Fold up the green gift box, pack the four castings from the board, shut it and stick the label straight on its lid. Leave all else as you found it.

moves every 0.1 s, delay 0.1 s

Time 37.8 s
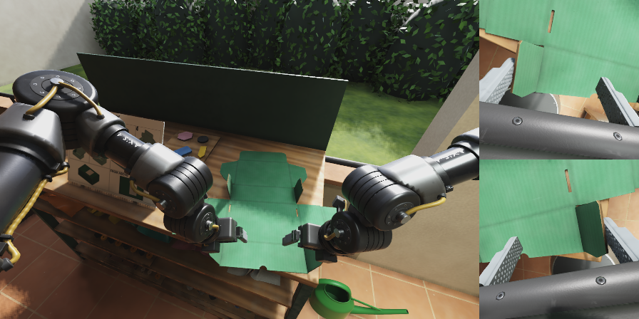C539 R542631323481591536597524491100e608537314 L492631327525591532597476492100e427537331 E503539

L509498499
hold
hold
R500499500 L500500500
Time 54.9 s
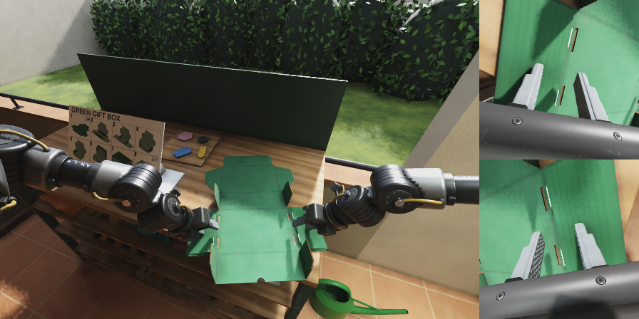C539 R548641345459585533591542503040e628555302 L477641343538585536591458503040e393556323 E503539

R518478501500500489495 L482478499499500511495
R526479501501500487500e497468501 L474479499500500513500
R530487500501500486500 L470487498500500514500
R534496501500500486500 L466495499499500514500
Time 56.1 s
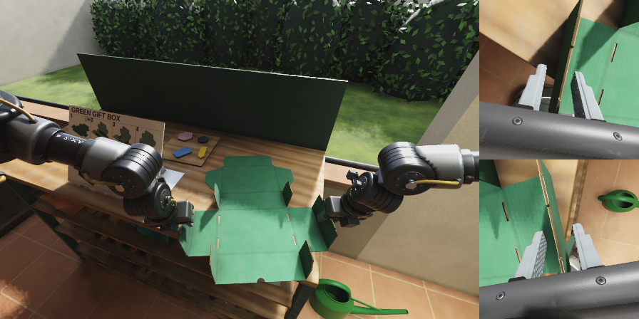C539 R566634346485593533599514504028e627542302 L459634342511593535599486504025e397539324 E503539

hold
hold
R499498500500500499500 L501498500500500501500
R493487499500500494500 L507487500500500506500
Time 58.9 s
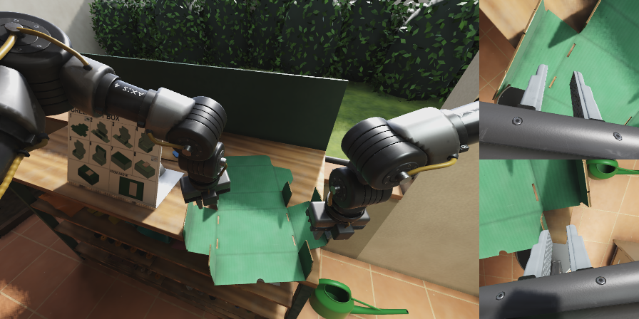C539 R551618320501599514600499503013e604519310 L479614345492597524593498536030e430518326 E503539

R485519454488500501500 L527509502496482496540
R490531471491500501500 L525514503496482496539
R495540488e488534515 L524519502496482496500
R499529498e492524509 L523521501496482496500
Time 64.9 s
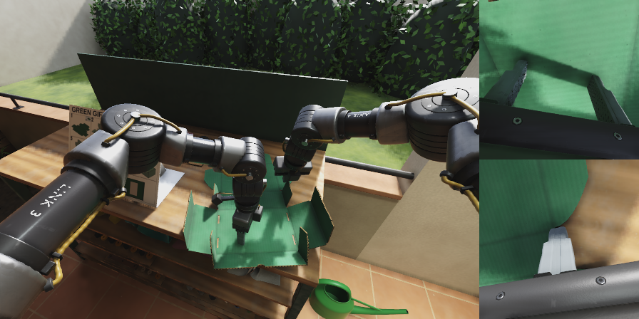C539 R542630385499594535600500504000e582537323 L505646344500600500534500594077e452551332 E503539

R502488468
R502492464
R502499463
R503505464
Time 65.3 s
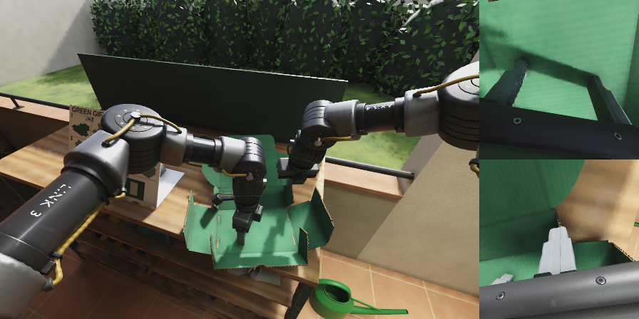C539 R542623374499593536600500504000e589529320 L505646344500600500534500594077e452551332 E503539

R502511468
R502513473 L500506500500500500533
R501512485 L499490500e497488500
R501508495 L497470499
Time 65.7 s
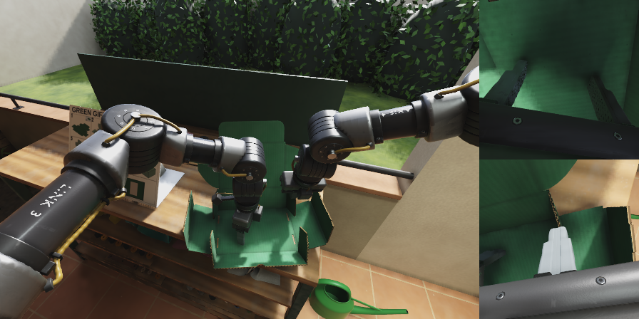C539 R543624360499593535600500504000e593528319 L505646344500600500534500594077e452551332 E503539

L494454496500498500500
R501505499 L490452491500495500500e485459497
R501507496 L484458485500490500500e480460496
R501510493 L477466480500486500500e473468496
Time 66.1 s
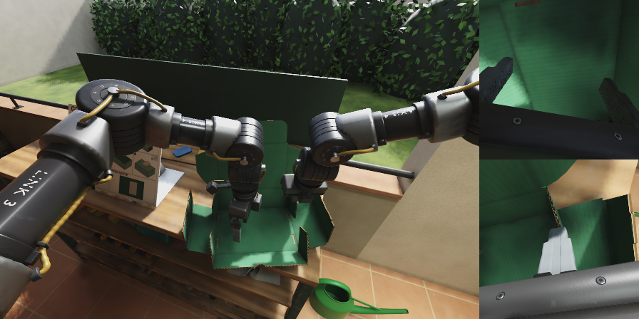C539 R543625358499594535600500504000e593528318 L502630342500600500530500595110e447538331 E503539

R501512491 L470481475499484500500e470473495
R501513493 L465494473499484500500e468483496
L461506472499484500500
R501508501 L463510474499486500500
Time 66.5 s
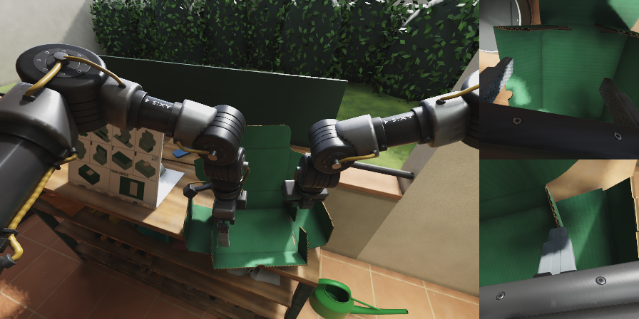C539 R543627355499594535600500504000e594529319 L491621332500600501510499600110e435527330 E503539

L476509484499491500500
hold
hold
L502501501499500501500
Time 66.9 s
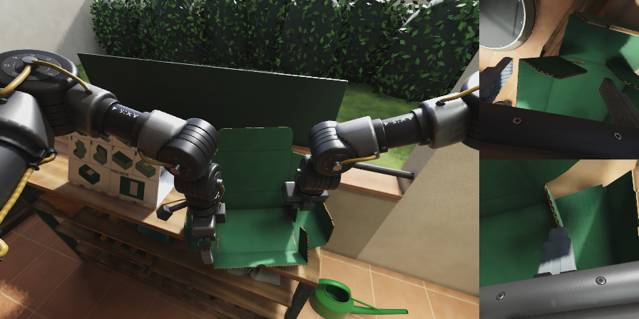C539 R543628355499594535600500504000e594530319 L481624324501600501496499600110e426529330 E503539

hold
R500506502
hold
L500501502
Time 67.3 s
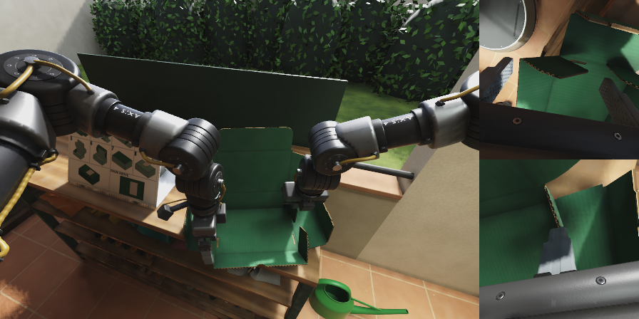C539 R543628354499594535600500504000e594530319 L481624324500600500496500600110e426529330 E503539

L500501503
L500501503
hold
hold
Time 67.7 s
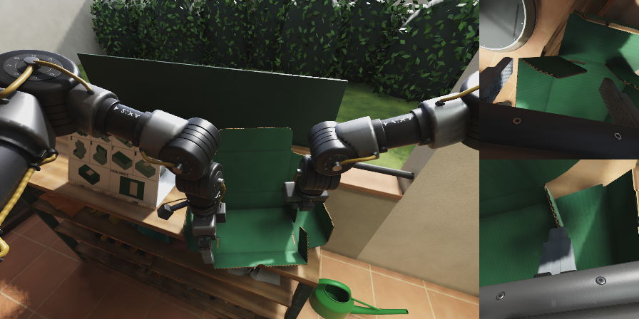C539 R543628354499594535600500504000e594530319 L481624325500600500496500600110e426529330 E503539

L501504517
L501506532500500500485
L500503535
L499499527500500500460
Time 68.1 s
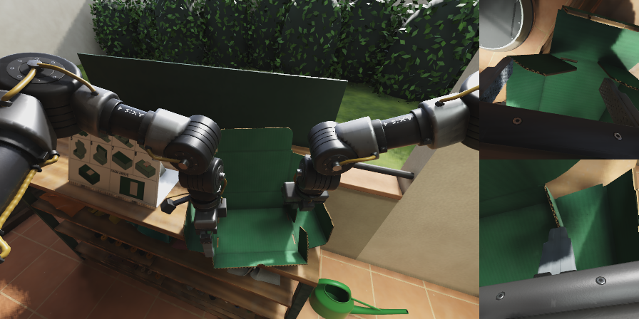C539 R543628354499594535600500504000e594530319 L481625331500600500496500600110e426531331 E503539

L499501523
L499506521501500500461
L499510519e504503501
L499513515501500500486
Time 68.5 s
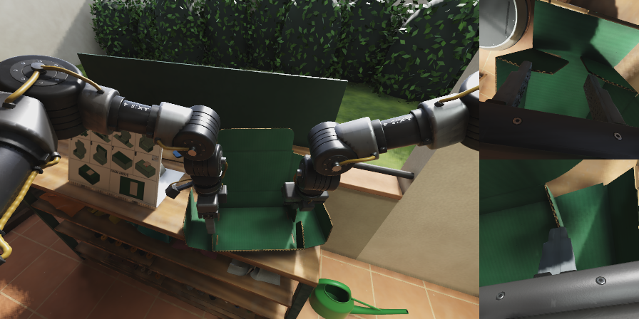C539 R543628355499594535600500504000e594530319 L481625340500600499496501600060e426531331 E503539

L500514510
L501514506
L505514502
R502501502500500501530 L510514499
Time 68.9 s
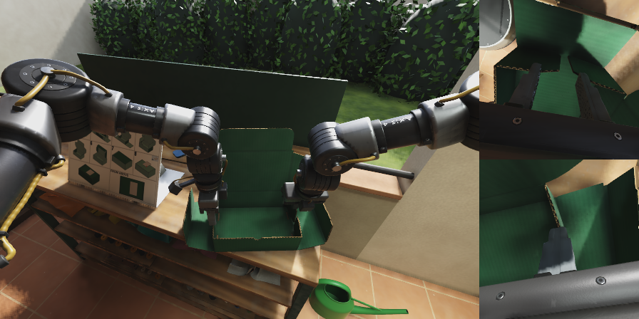C539 R543628355499594535600500504000e594530319 L481628345500600500496500600045e427533331 E503539

R510484503502500503500e515487491
R519465504504500505540
R525459503505500507540 L501513498
R527465502504500509540
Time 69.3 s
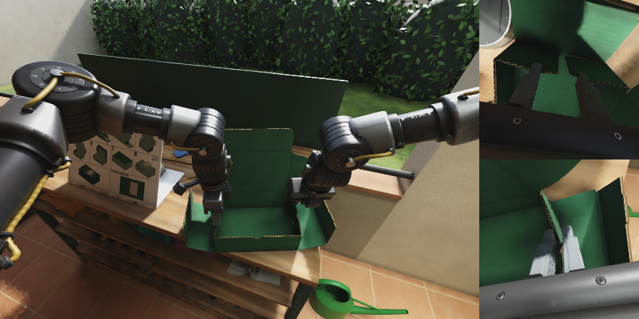C539 R547621355495592538600503504018e600525315 L483629345500600500496500600045e430533331 E503539

R528478504502500514538
R527490504500500517500
R528499504499500519500
R527503503499500519500
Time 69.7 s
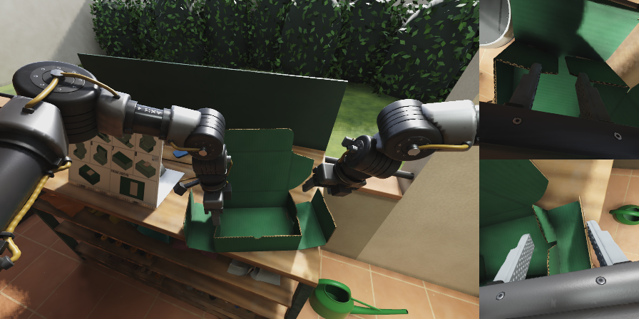C539 R558611356479588542598521504070e623526301 L483628346500600501496499600044e430533331 E503539

R526509503499500520500
R525514503499500520500
R525519503499500519500e528531469
R523519502499500518500e522526473
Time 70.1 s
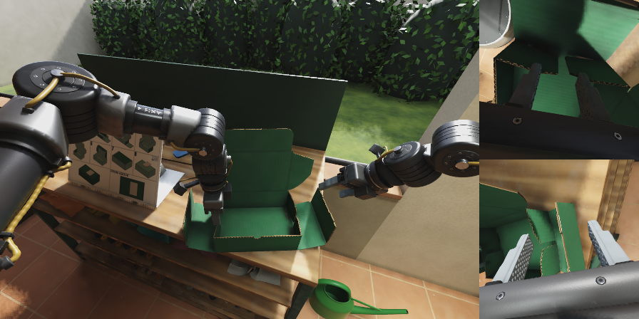C539 R569614356455580540588547503070e641539286 L483628346500600501496499600045e429533331 E503539

R514512502500500511500
R505505502500500504500
hold
hold
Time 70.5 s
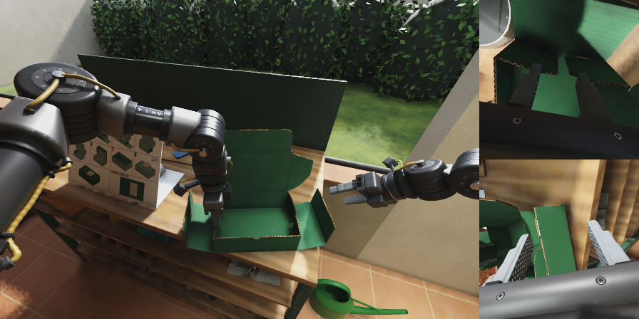C539 R575619356443571540579561504070e646547279 L483629346500600501496499600045e429534332 E503539

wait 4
R499501501
hold
hold
hold
R488519502500501506500
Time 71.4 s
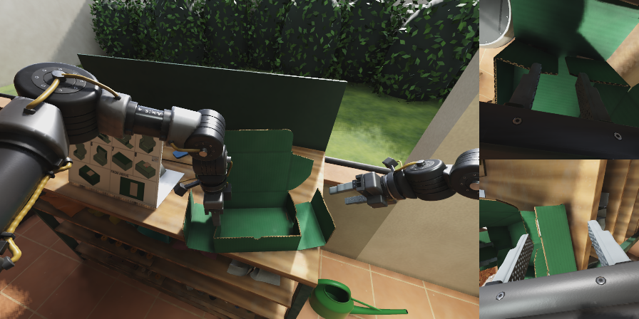C539 R575619356443571540579561503070e647547279 L484629346501600501496500600045e429534332 E503539

R475537502499501512500
R468546501499501513500
R465540501500501510500
R463526500500500506500
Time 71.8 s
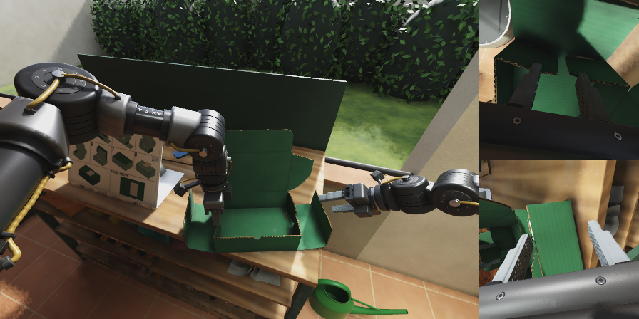C539 R567631357435564540571571502070e644557283 L483629346500600501496499600044e429534331 E503539

R464509500500500502503e487509517
R472490501500500497500e489492516 L498512498
R480478500500500494490e492482512
R481476501500500492500e491477513
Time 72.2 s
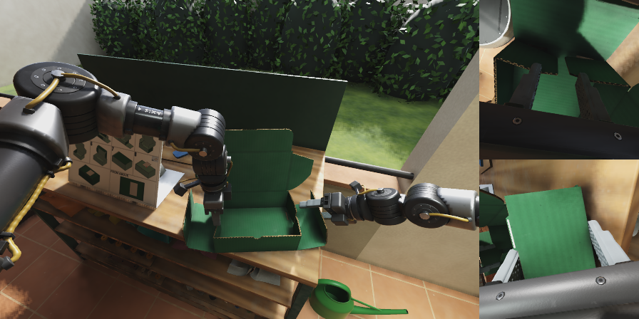C539 R553635356432562540568573502071e639561290 L484628346500600501496499600045e429533331 E503539

R479482501500500492479e487479517
R478488501500500493500
R476491501500500496490
R476495501500500498490
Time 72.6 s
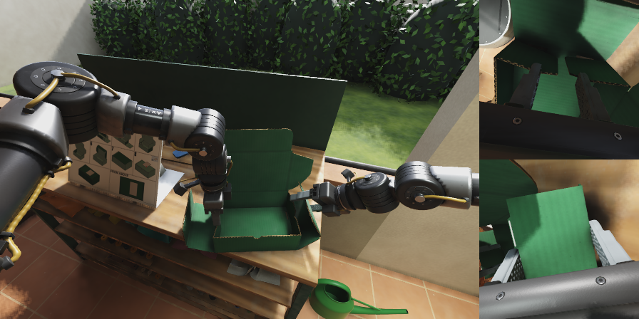C539 R546627356440569541576565502072e634552296 L483629346500600501496499600044e429534331 E503539

R477499500500499497490
R482502500500499492500
R487505500500499487500
R491509500499499485500
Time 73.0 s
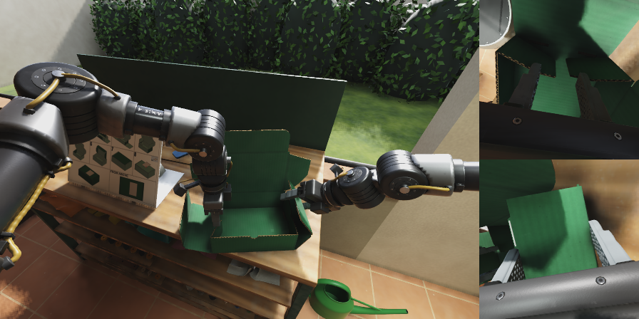C539 R540626356449575542583556502072e627548303 L483629345500600500496500600045e429534332 E503539

R493513501499499483500e465484523
R495518501499499483500e461486523
R497522501499499482500e459490522
R497527501499499483500e455498522
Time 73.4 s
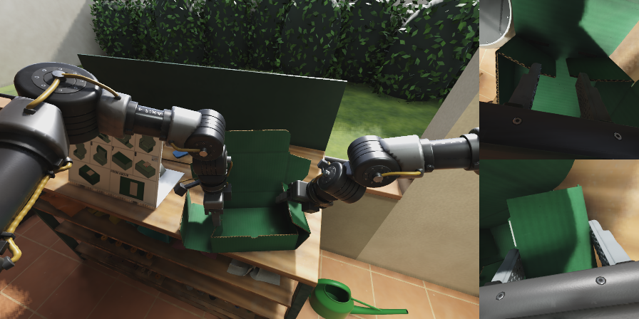C538 R539627356470585543595532502071e612539313 L483629346500600500496500600045e429534332 E503539

R496530501499499484500
R495533500498499487500
R493535500498499491500
R494533500497500497500
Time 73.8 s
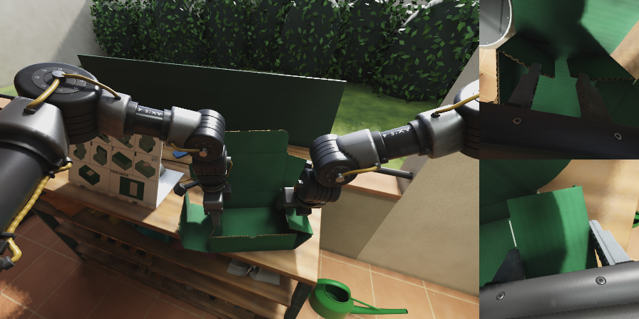C538 R541632357497590544600502503071e593534321 L483629346500600500496500600046e429534333 E503539

R496529500
R495522500497499505490
R492515500498499505490
R491512501499499504490
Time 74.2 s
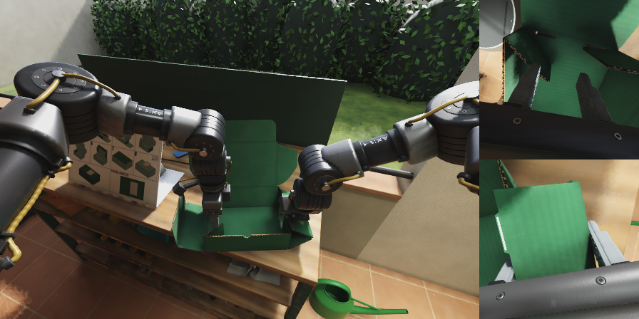C538 R543639357502590543600497502065e589538323 L482629345499600498497502600047e429534332 E503539

R491511501499499503490
hold
hold
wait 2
R490511501
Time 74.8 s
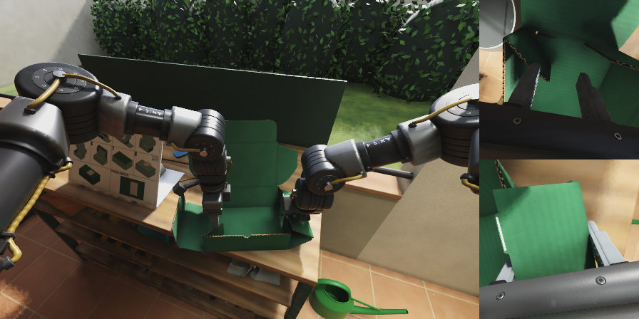C538 R543639357501590543600498502064e590539323 L482629345499600498497502600046e429534332 E503539

R490512501
R490513501
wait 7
R490511501
R490508501
R490507501
hold
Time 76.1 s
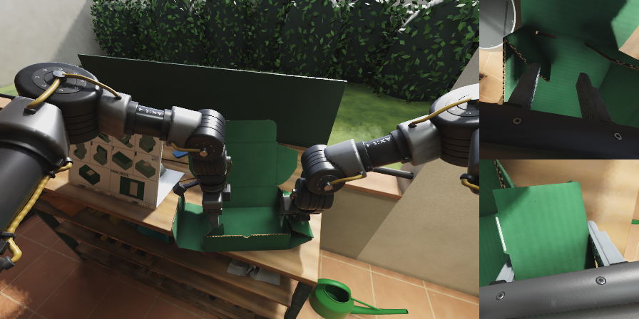C538 R543639357501590543600497502064e590539323 L482629345499600498497502600047e429534332 E503539

hold
R491508501
hold
hold
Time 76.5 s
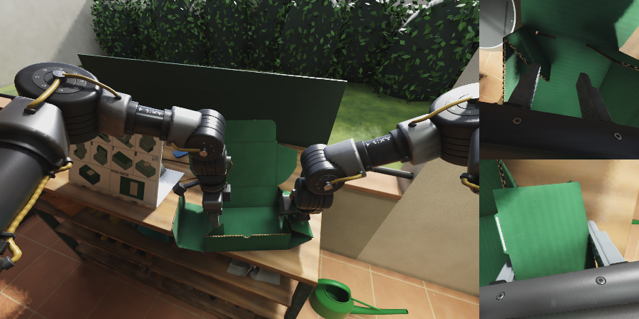C538 R543639357501590543600497502064e590538323 L483629345499600498497502600047e429534332 E503539

hold
L500492506503499499523
L497476507503499499540
L481474508502499499540
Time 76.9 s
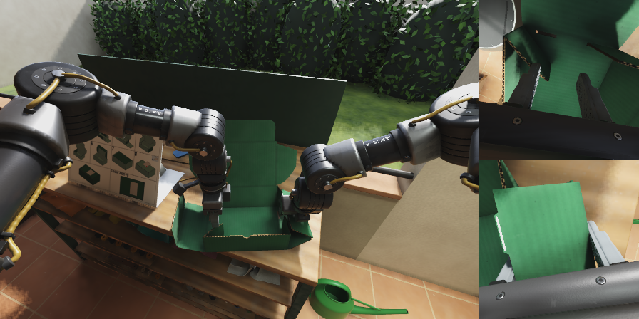C539 R542639356500591542600499503064e590538322 L483627345499600498497502600050e429533332 E503539

L469482507501500500540
R500505500501501499490 L475492505501501500531
R501506501503501498490 L489498503
R501506501502501499460
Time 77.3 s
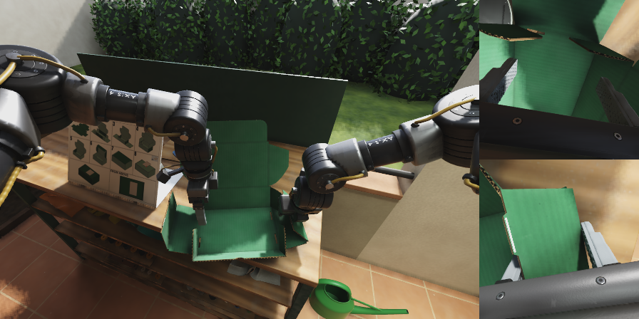C539 R541639356498591541600501504055e592539321 L474619347500600500497500600108e420527329 E503539

R503505502502501499490
R501502501501501499468 L501500500
R500500500501501499500
hold
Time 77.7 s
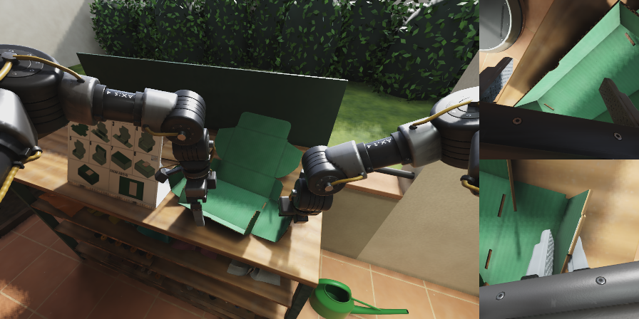C539 R541641356498591542600501503017e591540321 L474619347500600500497500600110e420527328 E503539

R501501500
hold
R501501500
hold
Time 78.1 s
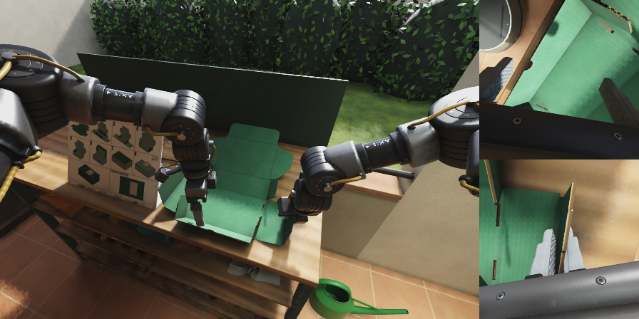C539 R541641356499591542600500503010e591540321 L474619347500600500497500600110e420527328 E503539

hold
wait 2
L500500499
L500500498
hold
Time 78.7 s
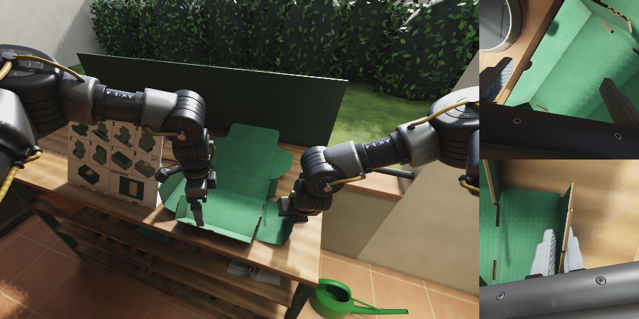C539 R541641355499591542600500503010e591540321 L474619347500600500497500600110e420527328 E503539

hold
hold
R500501500501500500518
hold
hold
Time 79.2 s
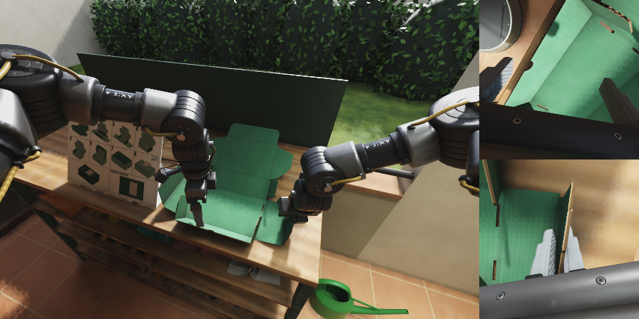C539 R541641356499591542600500503013e591540321 L474619346500600500497500600110e420527328 E503539

R500500500
hold
hold
R500496499499503500500
R499489499498510502500
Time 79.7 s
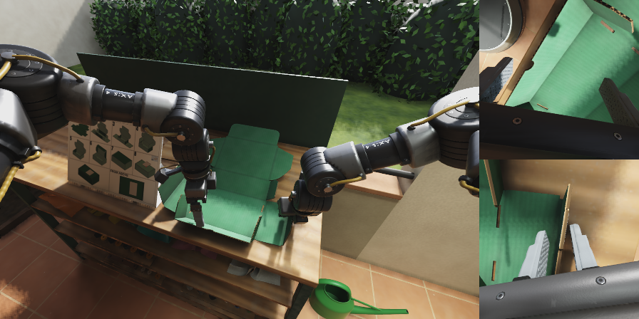C539 R541641355499591542600500502028e591540321 L474619346500600500497500600110e420527328 E503539

R498483498497514503500
R497481498496516504500
R497482498496516504500e492484499
R498482498496516503500 L500500500
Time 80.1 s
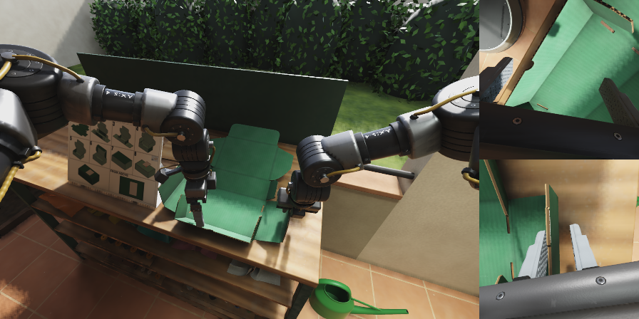C539 R541634355502593538598505482028e589536321 L474619346500600500497500600110e420527328 E503539

R499486498497513502500
R499493499
hold
R500500500500500500500
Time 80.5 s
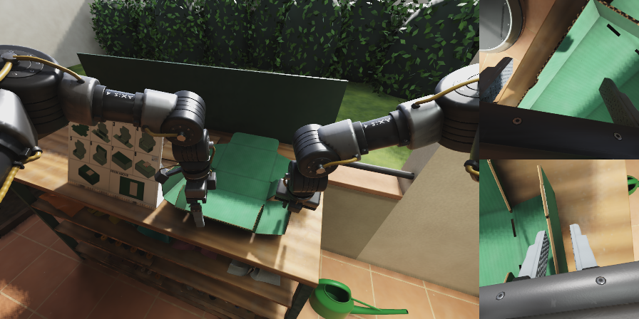C539 R540630354505594534595507468028e587531321 L474620346500600500497500600110e420527328 E503539

R500500500500500500472
hold
hold
hold
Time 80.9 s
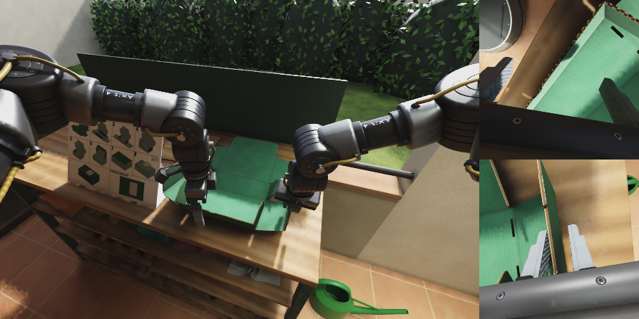C539 R540630354505594534595507468017e586531321 L474620346500600500497500600110e420527328 E503539

hold
hold
R504500500500499500500 L505500500500501500468
R510500500500496500500 L513500499500504500500
